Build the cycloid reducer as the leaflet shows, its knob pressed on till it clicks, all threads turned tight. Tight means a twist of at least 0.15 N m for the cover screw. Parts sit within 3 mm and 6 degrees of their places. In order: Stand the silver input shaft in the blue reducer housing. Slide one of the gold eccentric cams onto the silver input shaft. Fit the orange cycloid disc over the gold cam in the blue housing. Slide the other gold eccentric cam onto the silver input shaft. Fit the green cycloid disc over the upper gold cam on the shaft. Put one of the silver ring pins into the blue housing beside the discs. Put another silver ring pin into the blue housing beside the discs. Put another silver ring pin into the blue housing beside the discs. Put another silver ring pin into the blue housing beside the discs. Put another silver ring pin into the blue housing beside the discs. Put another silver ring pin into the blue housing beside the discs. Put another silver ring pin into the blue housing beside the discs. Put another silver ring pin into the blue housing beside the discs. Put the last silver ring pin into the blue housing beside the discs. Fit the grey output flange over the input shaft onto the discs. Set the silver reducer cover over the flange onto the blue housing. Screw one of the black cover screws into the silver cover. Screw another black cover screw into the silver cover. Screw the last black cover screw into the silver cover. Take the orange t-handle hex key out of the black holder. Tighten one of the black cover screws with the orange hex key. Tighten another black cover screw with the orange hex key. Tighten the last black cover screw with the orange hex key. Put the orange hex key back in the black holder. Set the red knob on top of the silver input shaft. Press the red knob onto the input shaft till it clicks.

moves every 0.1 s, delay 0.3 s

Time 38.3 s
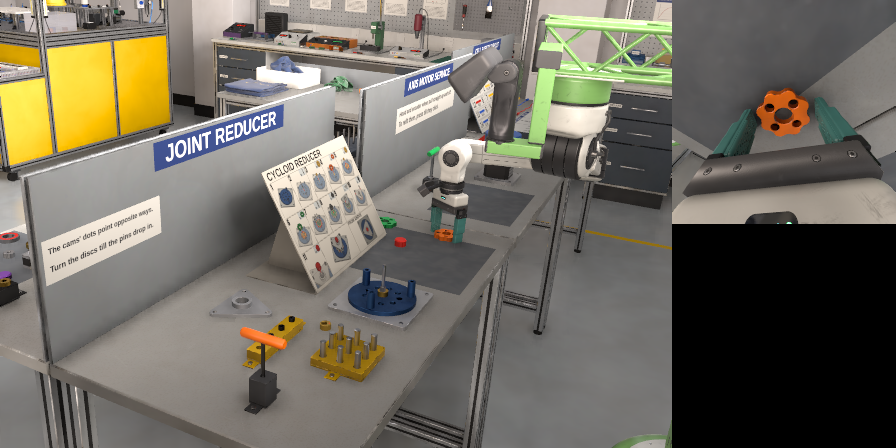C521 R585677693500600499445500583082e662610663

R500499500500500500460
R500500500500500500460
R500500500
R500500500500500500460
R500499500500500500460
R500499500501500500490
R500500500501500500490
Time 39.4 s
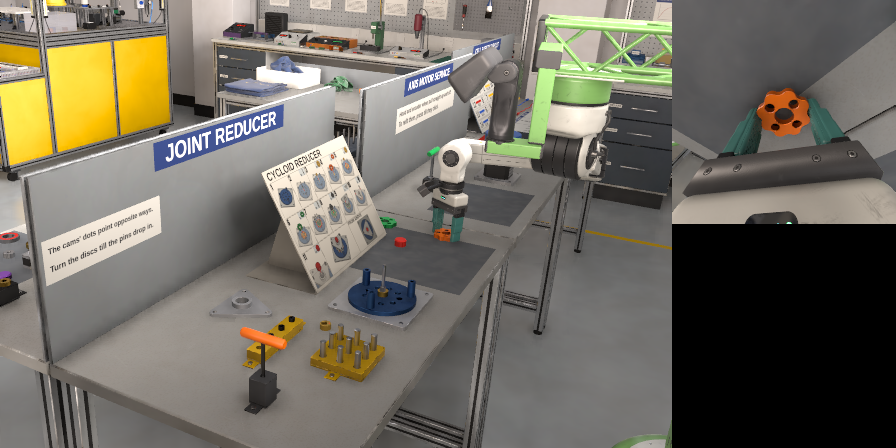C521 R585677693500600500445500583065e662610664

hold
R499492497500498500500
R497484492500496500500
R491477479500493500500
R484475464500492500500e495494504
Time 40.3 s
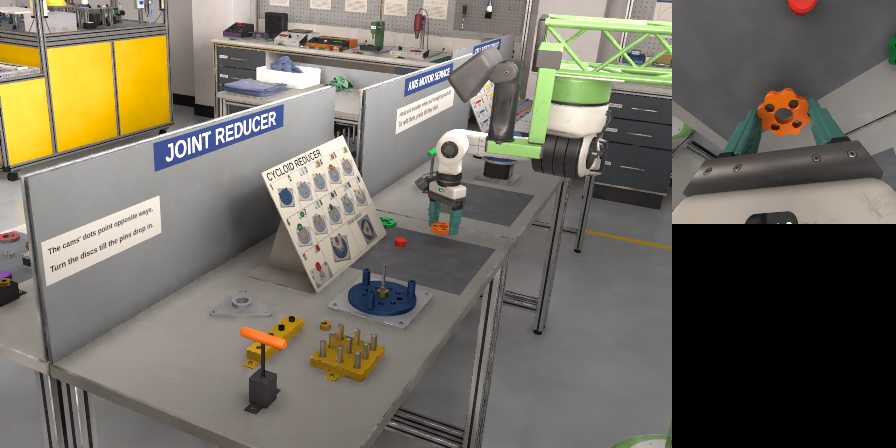C521 R580668683500600500437500578065e662607665

R477485449499495500500e470501510
R477485449500495500500e465503510
R477486449500495500500
R477488449500495500500
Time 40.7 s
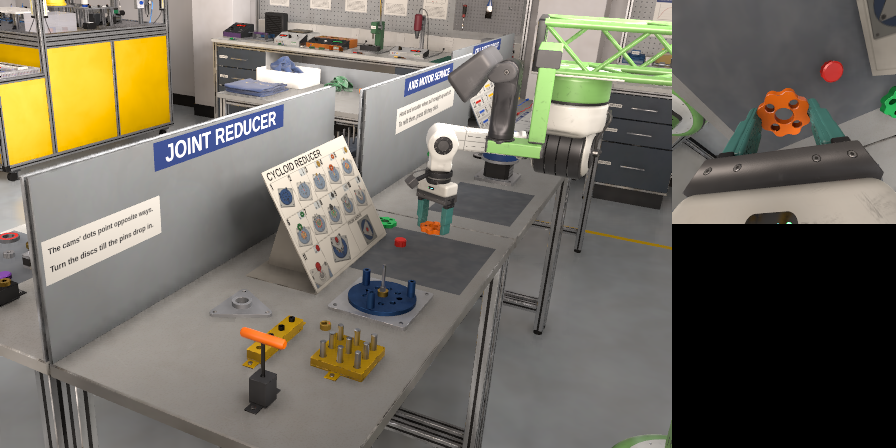C521 R570660662500600500430500571065e654605669

R477488449499495500500e450491510
R477489449499495500500e445483509
R477490449500495500500
R476490448500494500500
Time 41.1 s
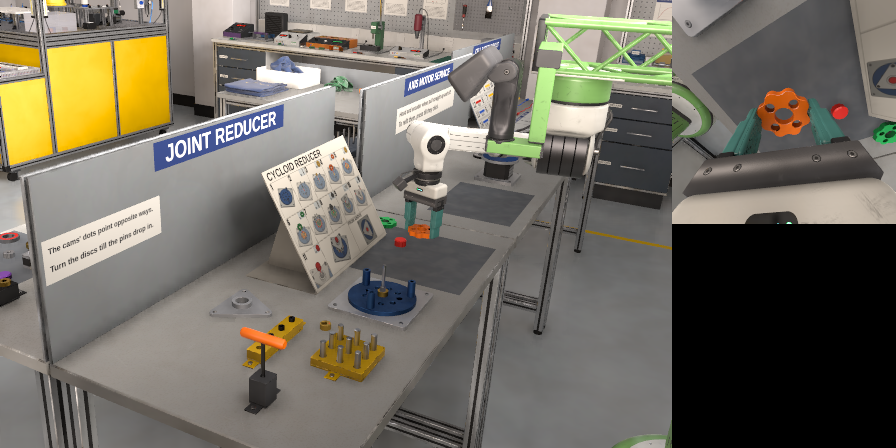C521 R560655641500600500425500566065e638605674

R476491448500494500500
R477492448499494500500
R477494448499494500500
R477496449500493501500e438503477
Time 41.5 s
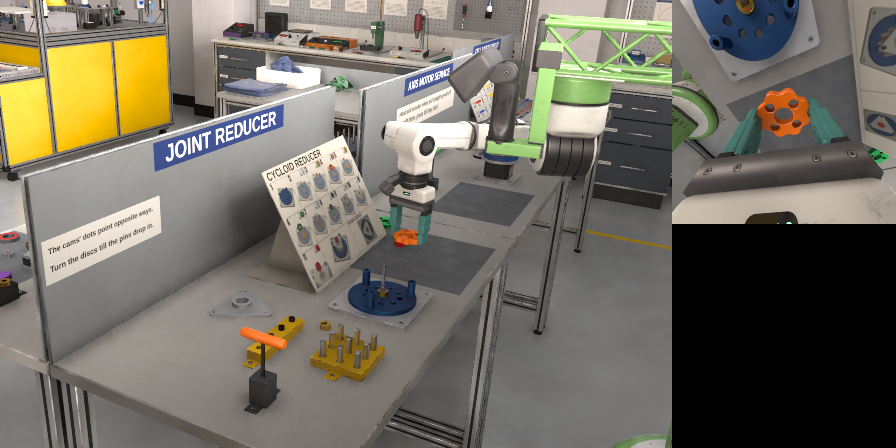C521 R550651620500600500420500560065e613600676

R479500455500492501500
R483504464500492500500
R490507479499493500500
R496509490
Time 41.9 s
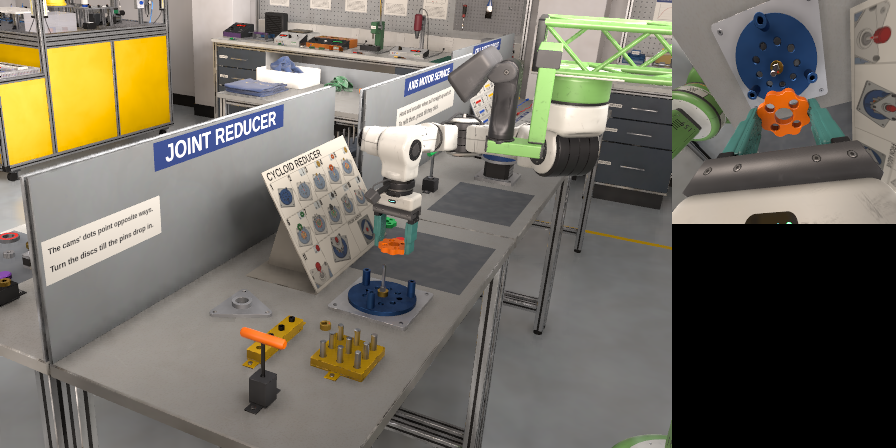C521 R540649599500600500415500552065e586599670

R500506498500498501500
R500502500
R500499501500500500500
hold
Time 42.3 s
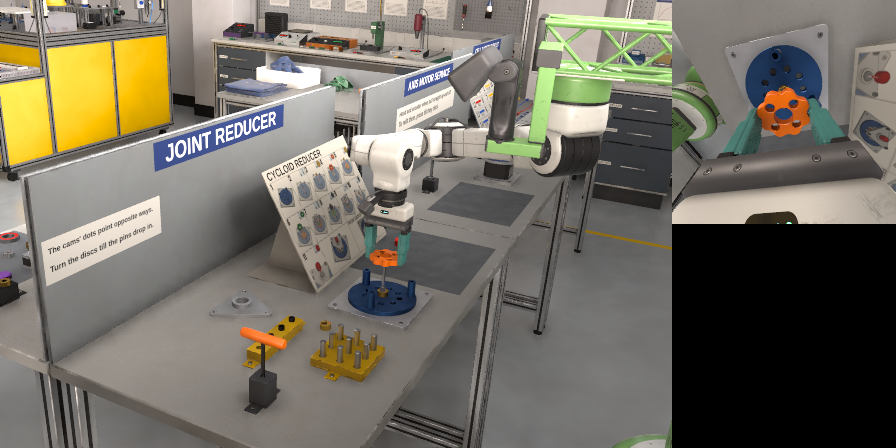C521 R536652591500600499411500545065e575601664

R500500500
hold
hold
R500500500
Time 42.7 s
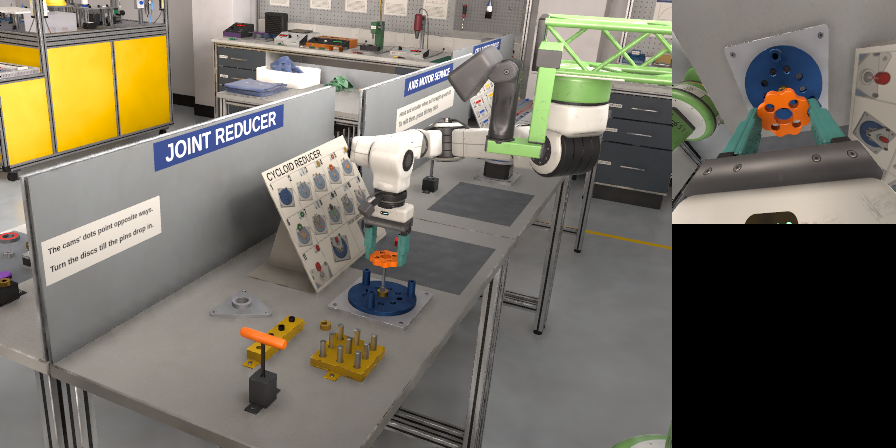C521 R536652591500600500411500545065e575601664

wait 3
R500507500
R500517500
R501528499
R501533499
R501531500
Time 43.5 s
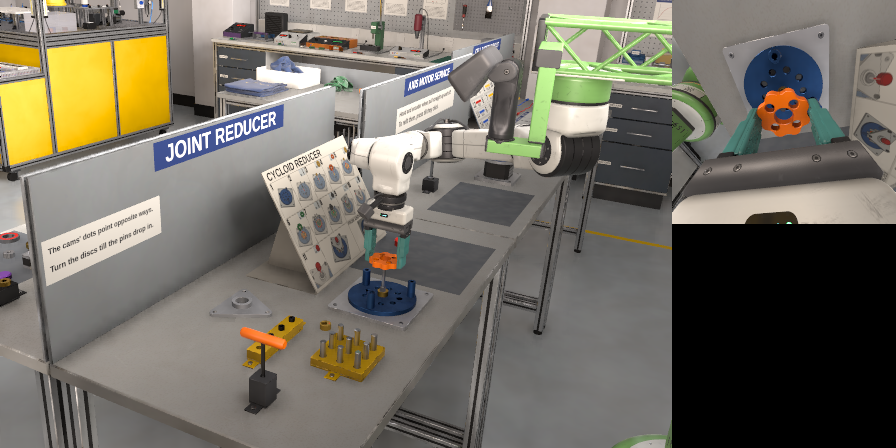C521 R536654591500600500411500545065e575602664

R500525500
R500517500
R500512500e503509498
R500509500e502508498
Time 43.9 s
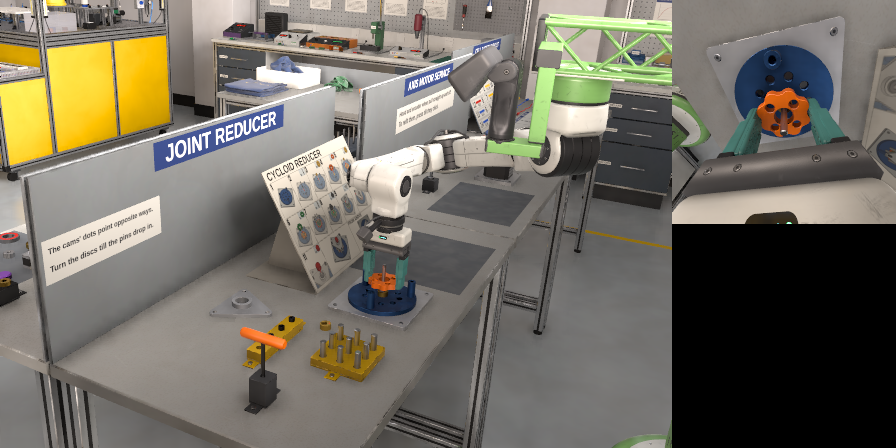C521 R536667591500600500411500545065e577608663

R500508500
R500505500
hold
hold
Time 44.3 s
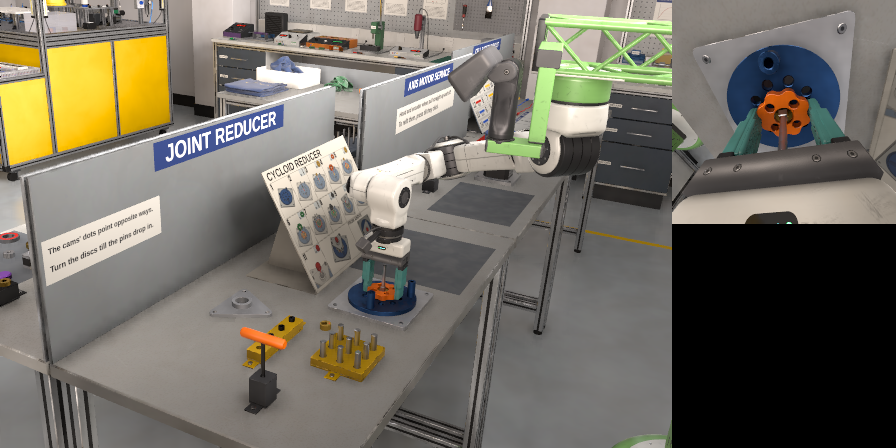C521 R536672591500600500411500545065e578612662

hold
R501501500500500500510
R500501500500500500508
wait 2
R500500500
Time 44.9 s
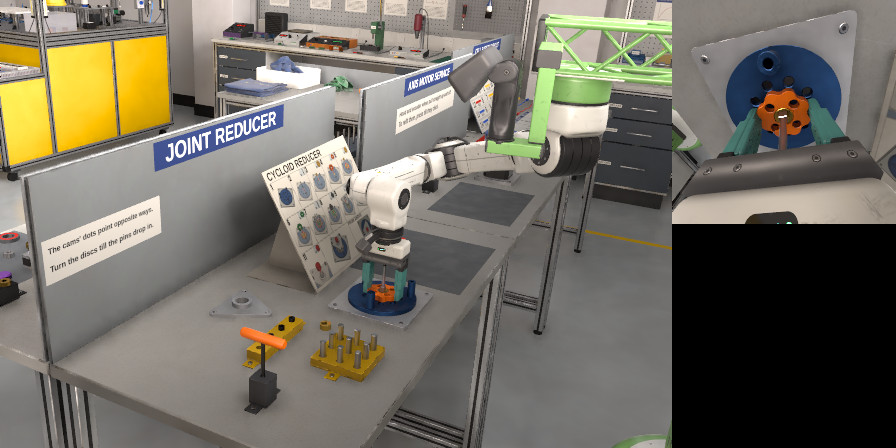C521 R536673591500600499411500545065e578613662

hold
hold
hold
hold
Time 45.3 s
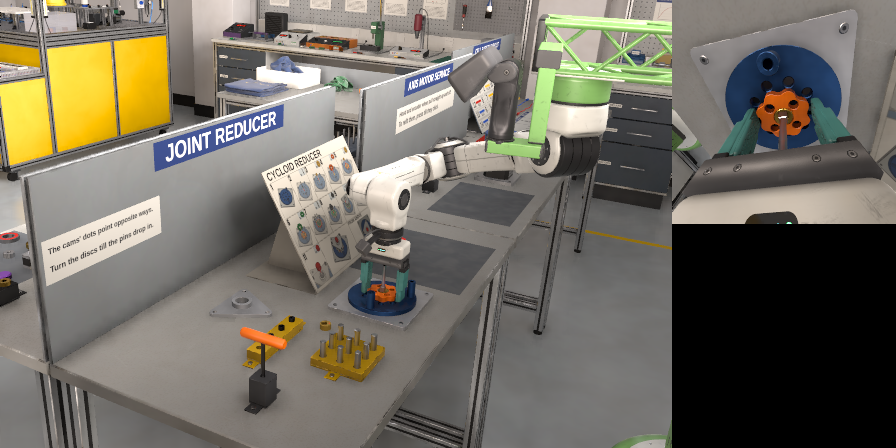C521 R536673591500600500411500545073e578613662

R501490500
R500480499500500500467
R496469496500499500500
R491465490
R480470478500498500500
R468480466e456491470
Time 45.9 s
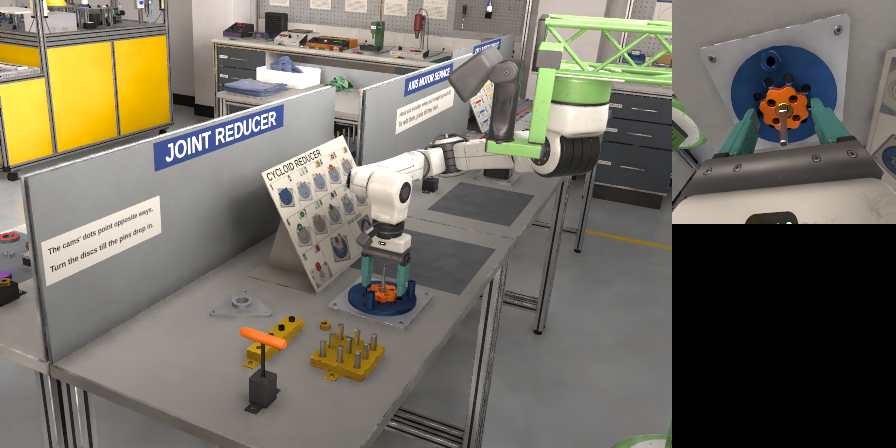C521 R536668591500600500411500545073e577611663

R462489459500498500500e454496463
R461496458e457498459
R460503458500498500500
R461509459
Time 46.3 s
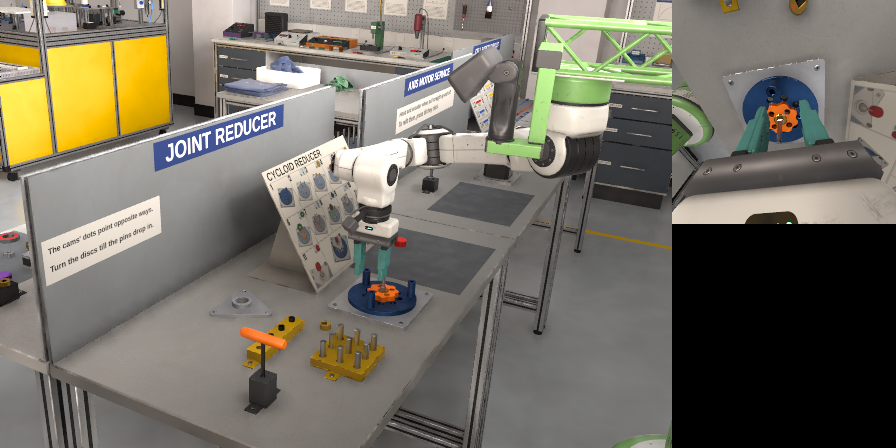C521 R526657581500600500410500543040e565604657

R469516467500498501500
R478521476
R488521488500499501500
R496516496
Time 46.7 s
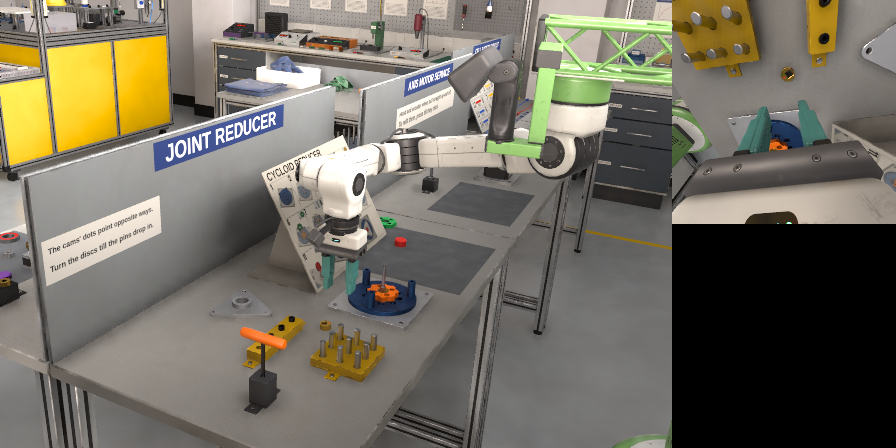C521 R509658564501600500409501541040e548604640

R500509500
hold
hold
hold
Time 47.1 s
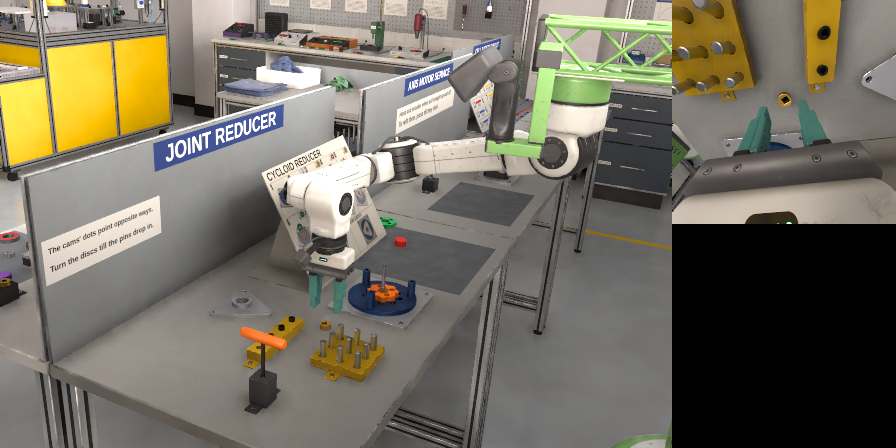C521 R505666560500600500408500539040e544606632

hold
R500499500
hold
R500499501
R500499501
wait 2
R500506500
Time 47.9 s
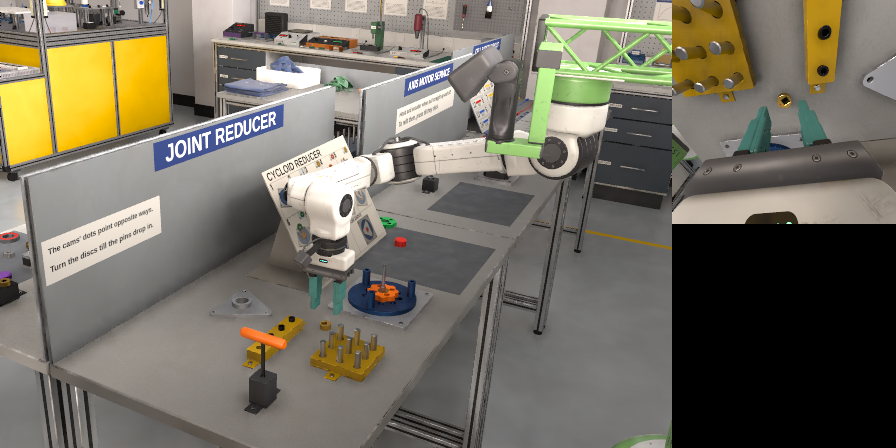C521 R505666560500600500408500540040e544607633

R500513500
R500520500
R500522500
R501518500
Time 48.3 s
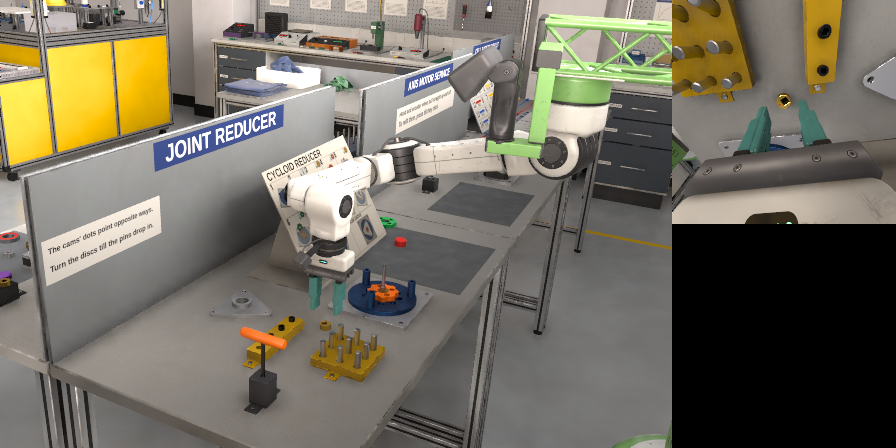C521 R505668560500600500408500540040e544607633

R500512500
R500506500
hold
hold
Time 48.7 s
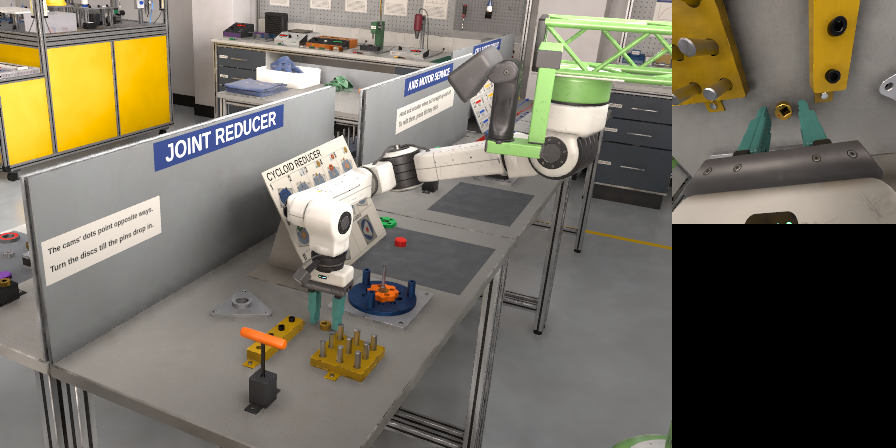C521 R505676560500600500408500539040e545611632

hold
R500499500500500500460
hold
hold
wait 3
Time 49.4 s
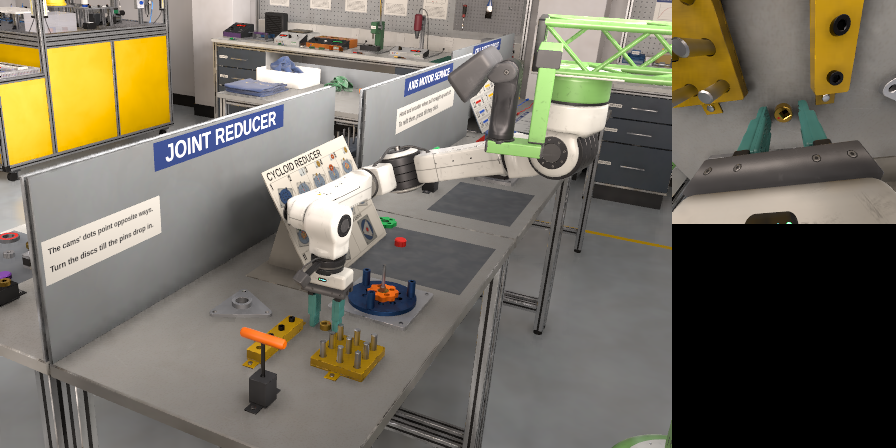C521 R505677560500600500408500540040e545612632

hold
hold
hold
hold
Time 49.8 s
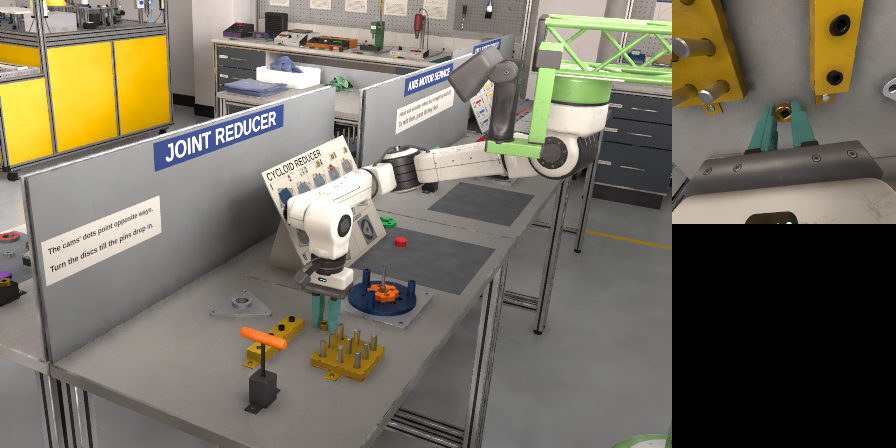C521 R505677560500600500408500540022e545612632

R501494500500503500500
R501488501500507500500e500498501
R503481503500517500500e502498504
R506477505500525500500e503497507
R510474510500530500500e505495511
R513473514500531500500e508496515
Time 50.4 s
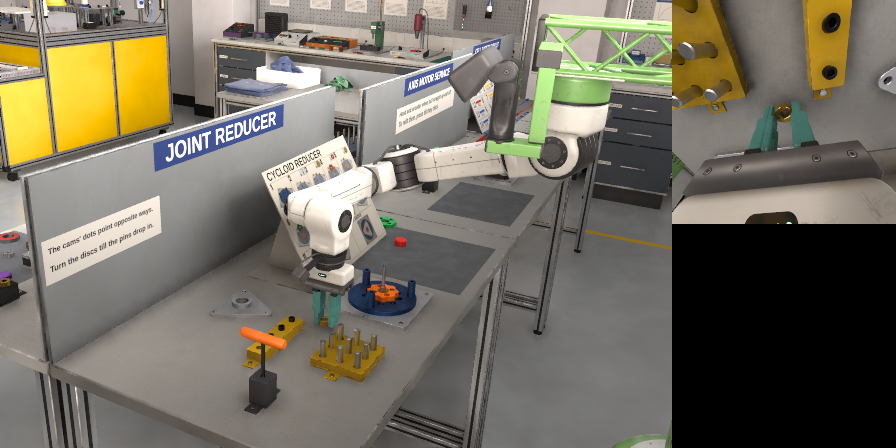C521 R505674560500600500411500546022e545611632

R516473517500531500500e511497518
R519473519500531500500e512494519
R521474522500531500500e512482523
R522475523500532499500e513477525
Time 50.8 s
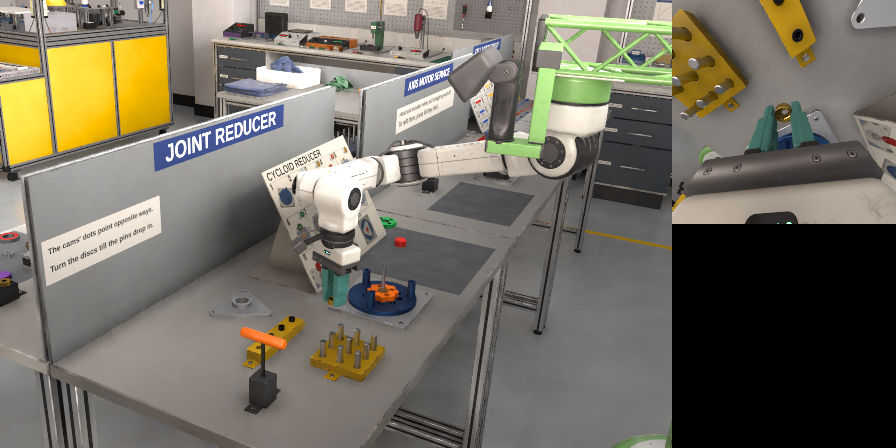C521 R510663565500600500438500579022e548610637

R523477524500532499500e515473526
R524478524500531499500e518479525
R524481524500531499500e520484524
R522484523500531500500e520480522
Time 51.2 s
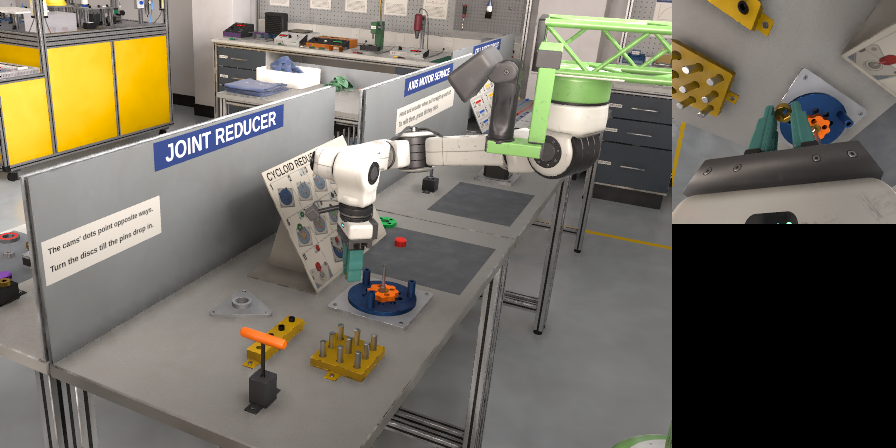C521 R518652573500600500479500598022e553604646

R520487521500532500500e520481520
R519490519500532499500
R516495516500531499500
R513498514500530500500
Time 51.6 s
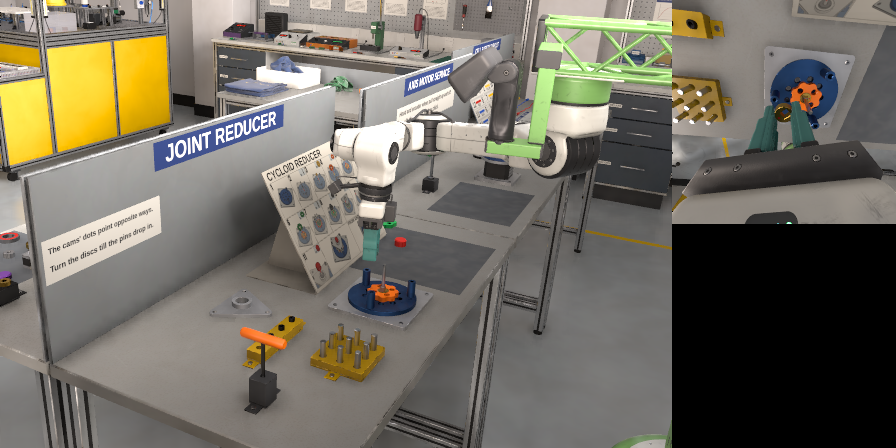C521 R528645583499600500523500597022e562596656

R509502509500528500500
R505505505500525500500
R502507502501516500500
R501507501500508500500
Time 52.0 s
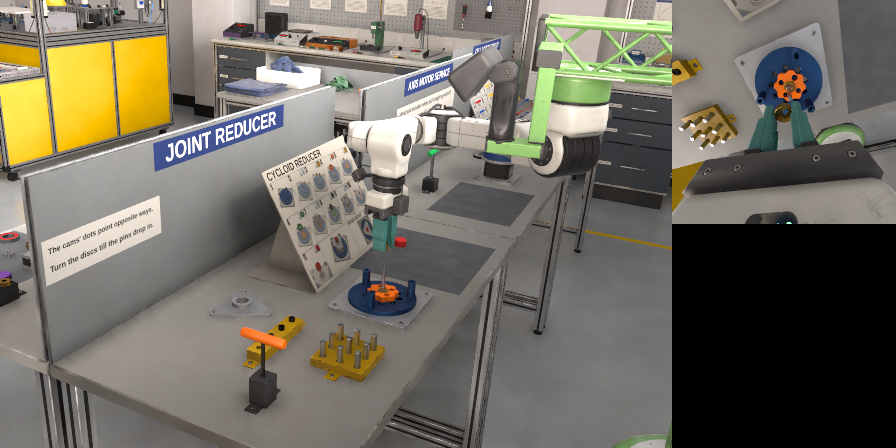C521 R534643589500600500563500578022e570593663

hold
R500502500
R500500500
hold
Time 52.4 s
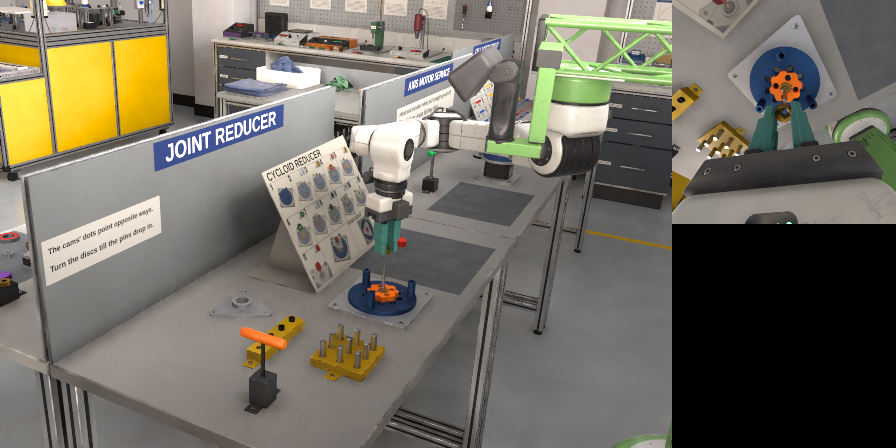C521 R535646590500600500577500563022e572595664

hold
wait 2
R500508500
R500515500
R501518499
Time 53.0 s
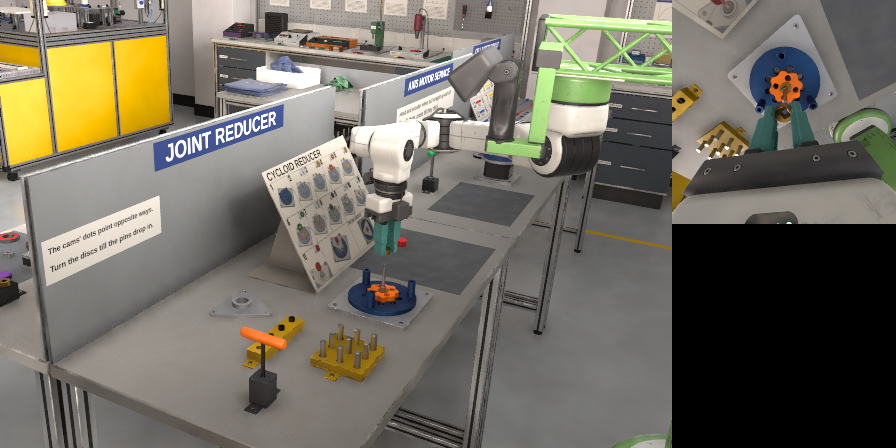C521 R535646590500600500577500563022e572596664

R501516499
R501518500
R500522500
R500526500
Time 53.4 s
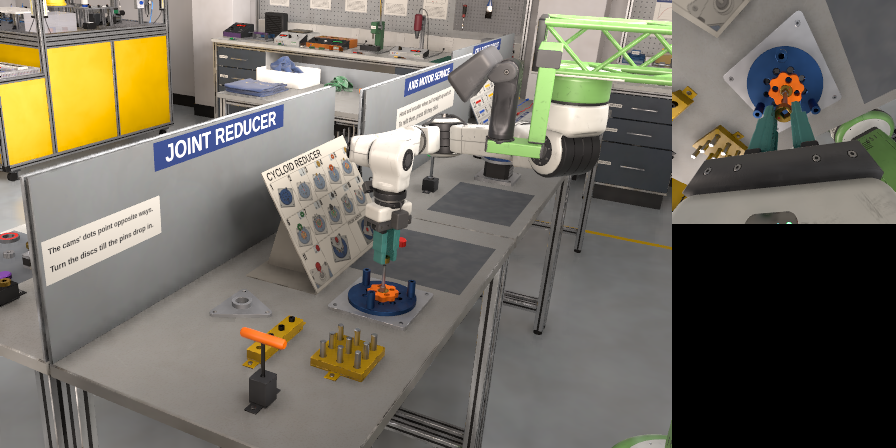C521 R535652590500600500577500563022e573599664

R500527500
R500522500
R500516500
R500511500
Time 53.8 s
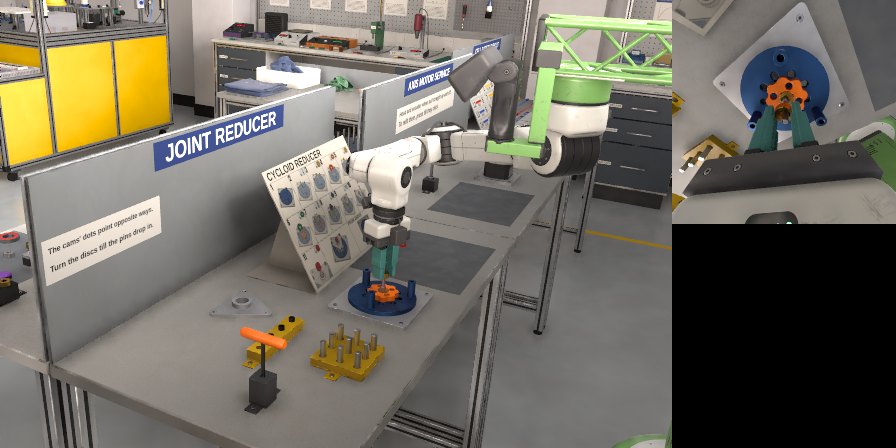C521 R536662590500600500577500563022e574603663

R500509500
R500505500
hold
hold
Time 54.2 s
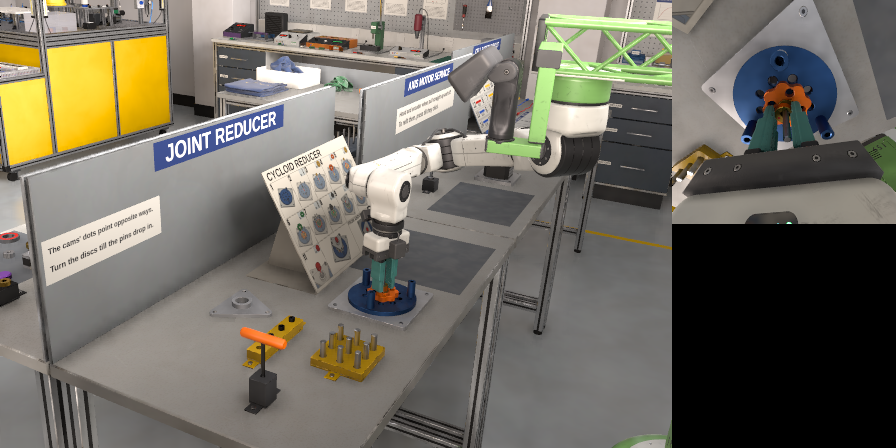C521 R535669590500600500577500563022e575607663

R501500500500500500510
hold
hold
R500500500
hold
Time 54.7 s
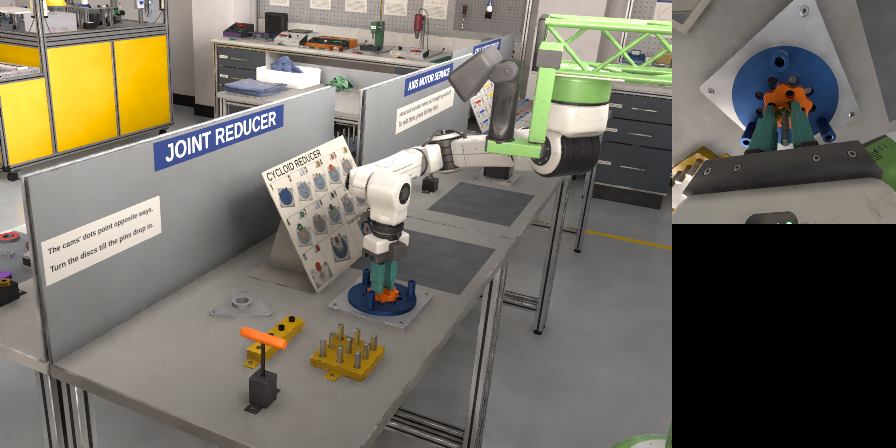C521 R535669590500600500577500563022e575608663

hold
hold
hold
hold
R500490500e498497499
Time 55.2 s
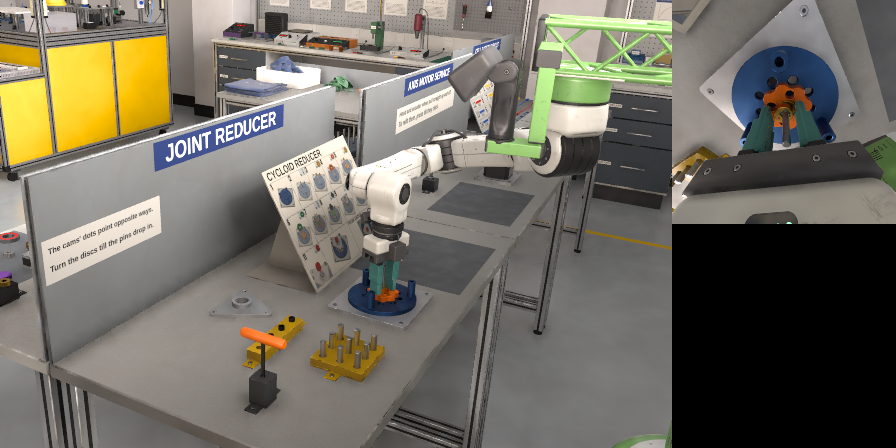C521 R535669590500600500577500563032e575608663

R500478500500500500540e496492499
R500464500500502500540
R502455502500505500540
R506456510500510500540
R510462520500514500540
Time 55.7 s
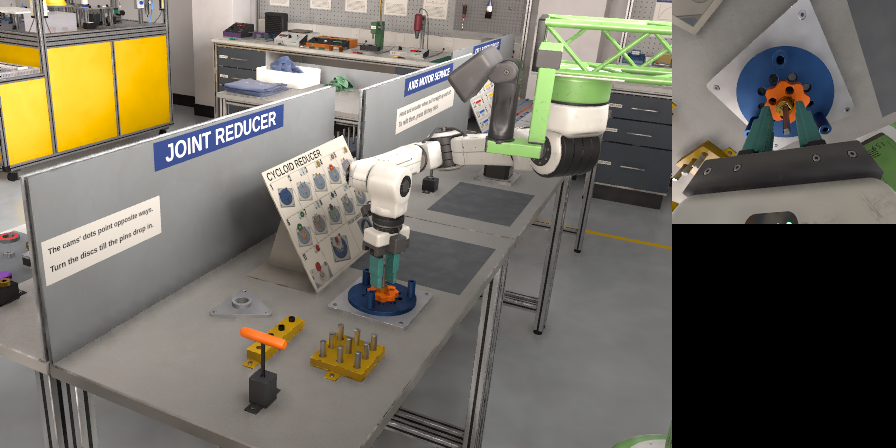C521 R535663590500600500578500563032e575607663

R515471533500517499537
R520477543500518499500e547474525
R522485550500517500500e558474525
R521490554501515500500
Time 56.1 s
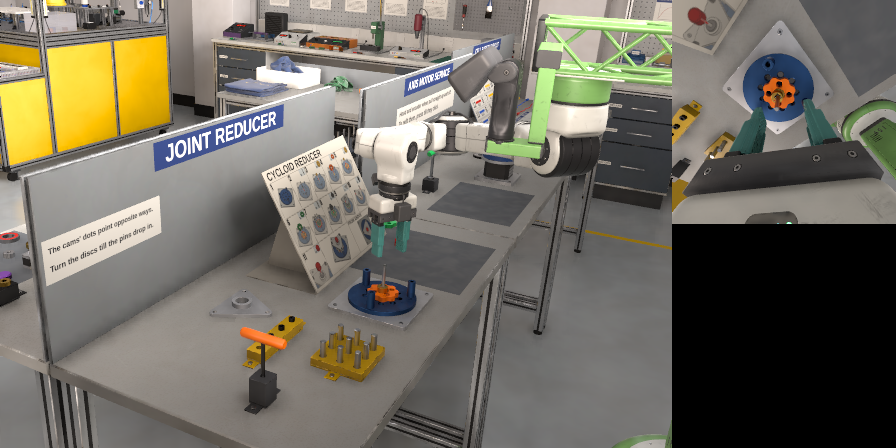C521 R538646596499600500586501550058e577598666

R518496555500514500500
R516498556500514500500
R514502557500513500500
R511504557501512499500
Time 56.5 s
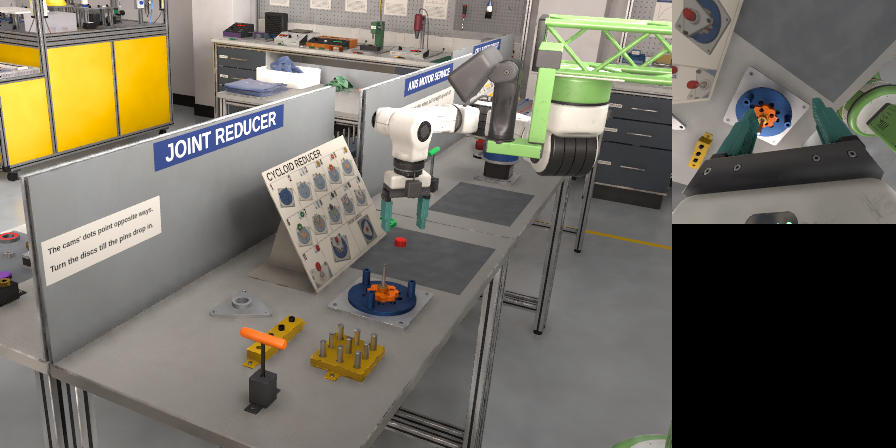C521 R547641616500600500596500529080e600589676

R508506557500512499500
R505507558500512500500
R502509558501512500500e525507497
R500510557501512500500
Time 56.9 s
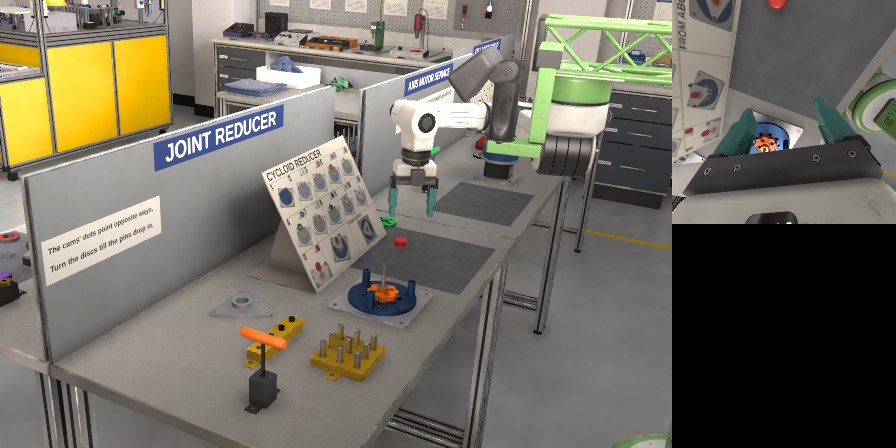C521 R553642640500600500599500511082e624589678

R497511557501512500500
R495512557501512500500
R491513556500512500500
R489515555500513500500
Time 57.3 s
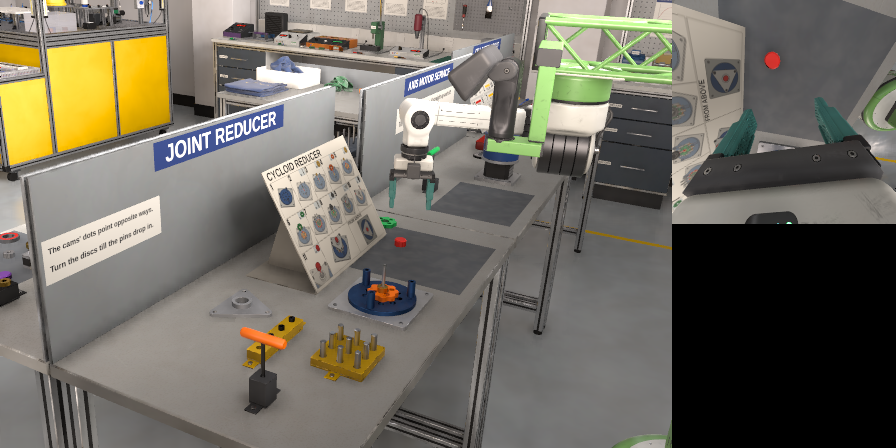C521 R555646664500600500600500493082e635591677

R486516554501514501500
R484517553501515501500
R482518551501516500500
R482519547501517500500
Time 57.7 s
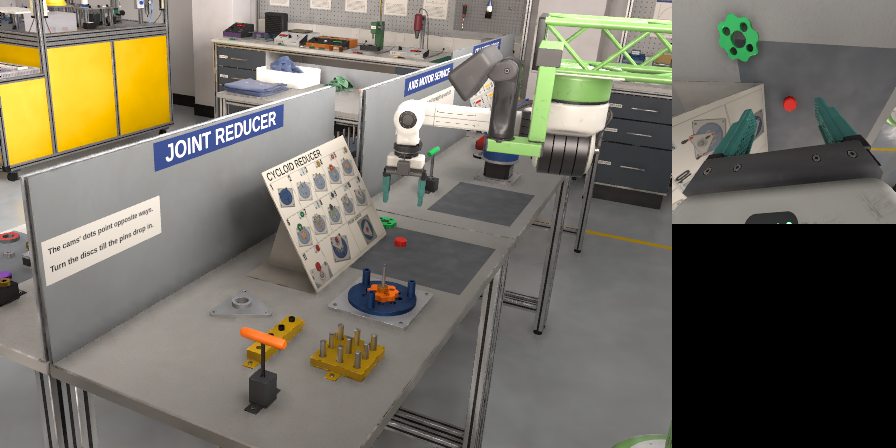C521 R552651687501600499597499475082e634592677

R485519536501518500500
R489518524501518500500
R493516511501512500500
R496513503
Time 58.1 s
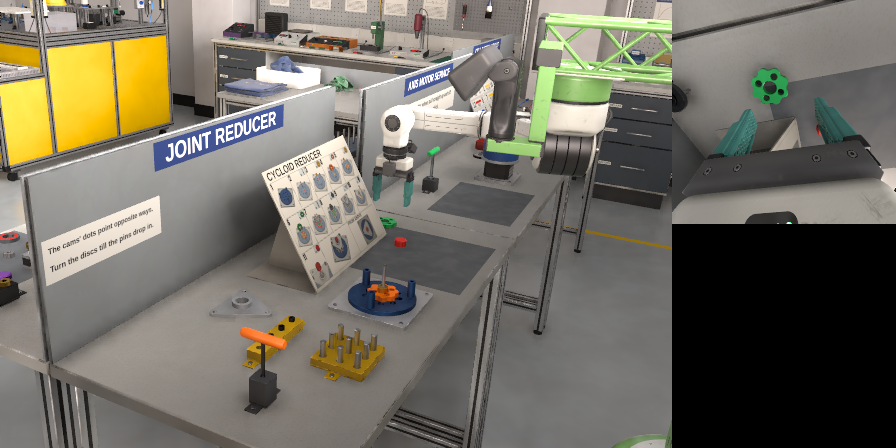C521 R546659708500600500588499453082e623595677

R498508499
hold
hold
hold
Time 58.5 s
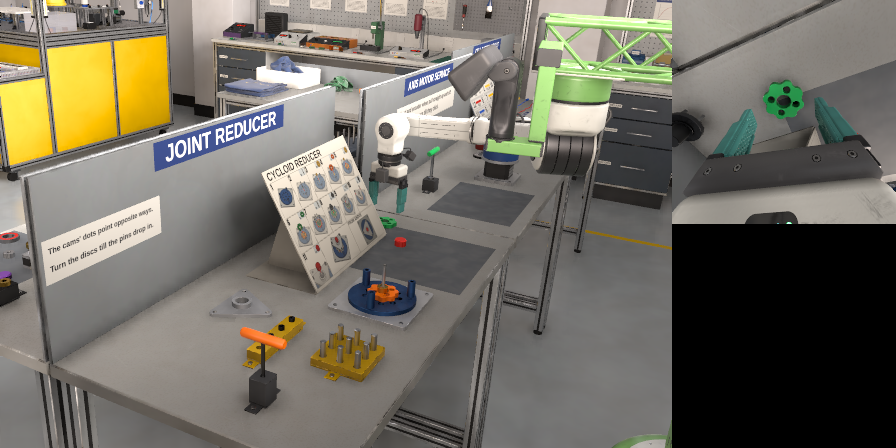C521 R544665712501600500581499441082e617598677

R500506500
R500513500
R499520500
R499522500
R500519500
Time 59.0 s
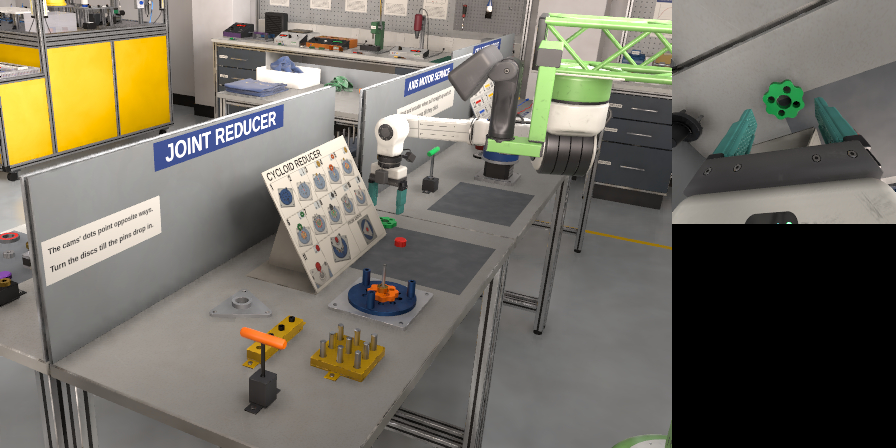C521 R544667712501600500581500441082e617599677

R500513499
hold
R500501500
hold
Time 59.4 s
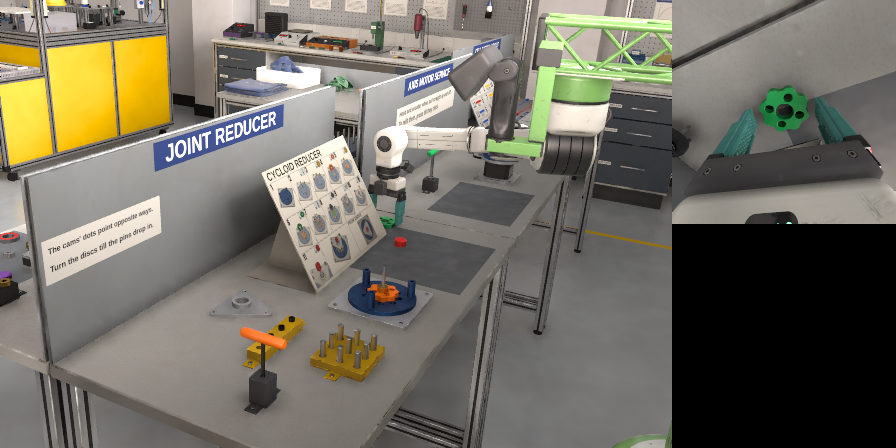C521 R543675712501600500581500441082e616603676

hold
R500500500500499501460
R500500500500499501460
R500500500500500500460
hold
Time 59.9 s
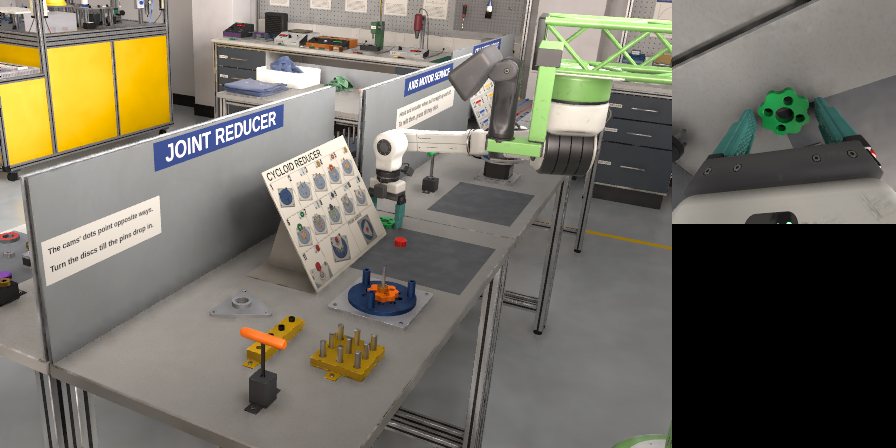C521 R543677712500600500581500441082e616604675

hold
R500499500500500500460
R500499500500500500460
R500499500500500500490
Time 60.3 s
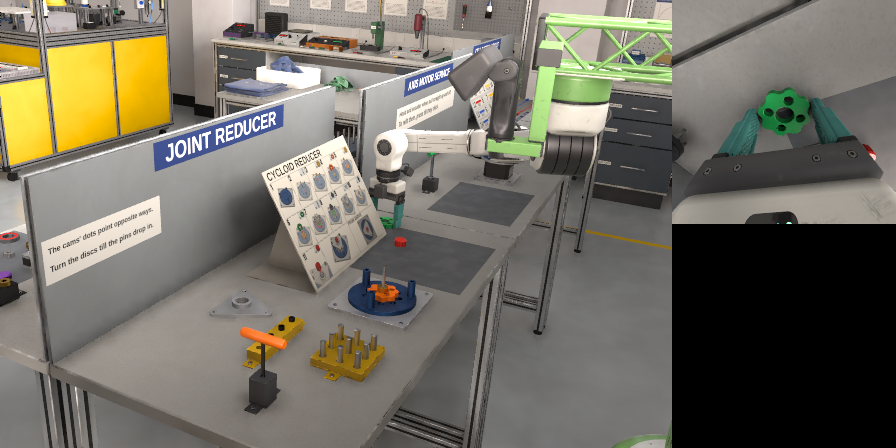C521 R543677712500600500581500442069e616604675

R500499500500500500490
R500500500500500500490
hold
hold
R500499499
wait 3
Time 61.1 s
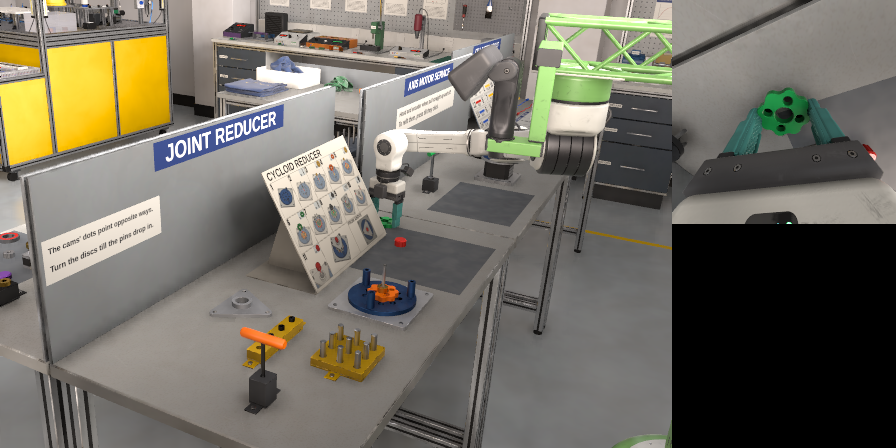C521 R543677712500600500581500442065e616604675

R500490500
R500480500500499500500
R501469499500494500500
R502464496500487500500
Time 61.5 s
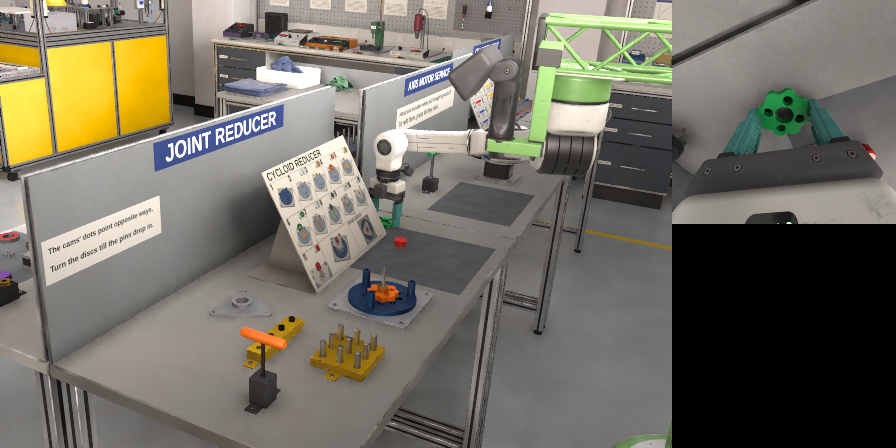C521 R543676712500600500581500442065e616604675

R504462491500479500500e511484504
R507463483500473500500
R511465473499469500500
R514467465499468499500
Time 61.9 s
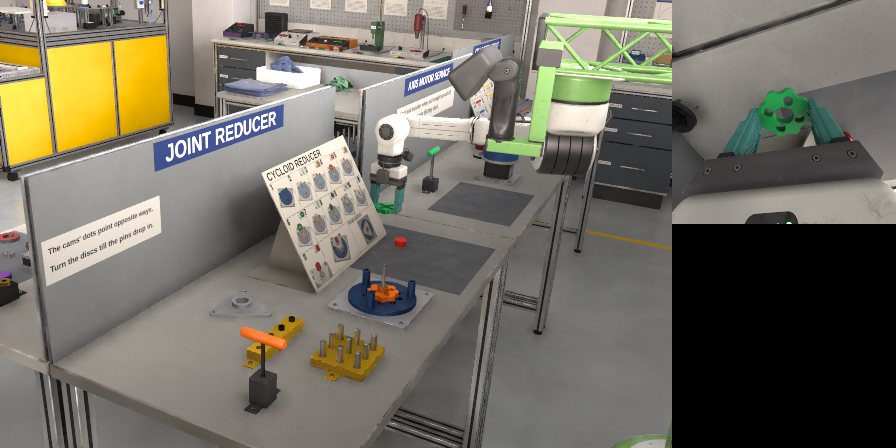C521 R544663711500600501588500452065e618598677

R515474457499468499500
R515478451500468500500
R514482447499469500500
R513485445499470499500
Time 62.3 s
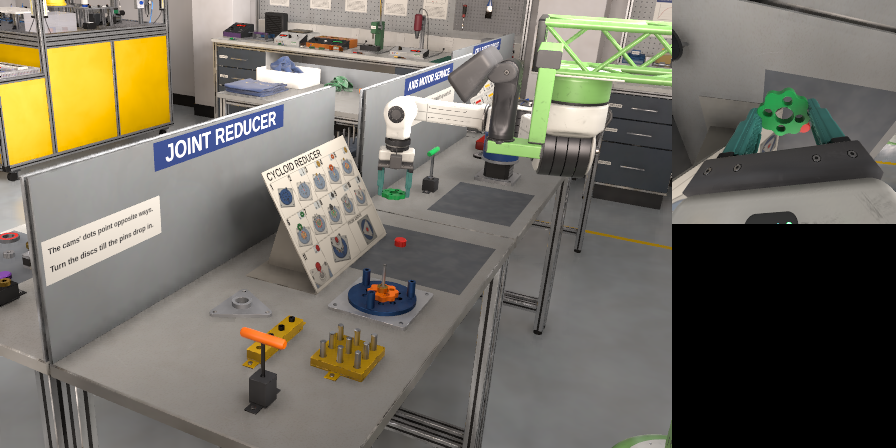C521 R548650699500600501600500494065e626592678

R510489444499471499500
R508491443499472500500
R505493442499473500500
R503495441499474500500e489503501
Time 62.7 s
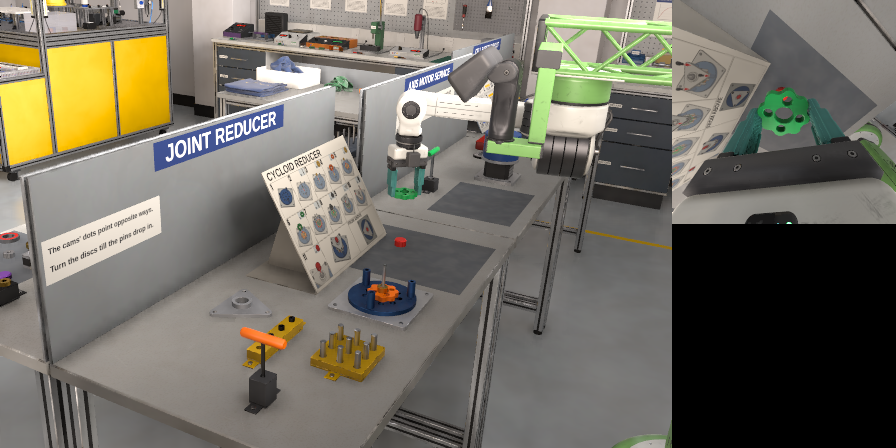C521 R553643677500600501593499538065e635587677

R500498441499474500500
R497499442500474500500
R494501442500473500500
R491502442499473500500
